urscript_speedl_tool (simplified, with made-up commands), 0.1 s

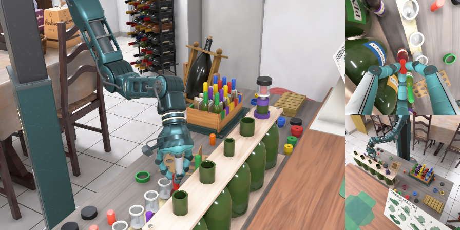R -13 611 858, -1 100 0, -18 0 98, 11, tips 0 -13 151, 14 8 151, -12 7 151. Base. Camera 751, -2 44 90, 100 4 0

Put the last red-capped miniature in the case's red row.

speedl(in_tool([0.002, 0.002, -0.114, -0.01, 0.01, -0.13]), a=5)
rq_move(237)
set_thumb([0.000, 0.000, 0.000])
set_index([0.000, 0.000, 0.000])
set_middle([-0.007, 0.000, 0.012])
set_base([0.000, 0.000, 0.00])
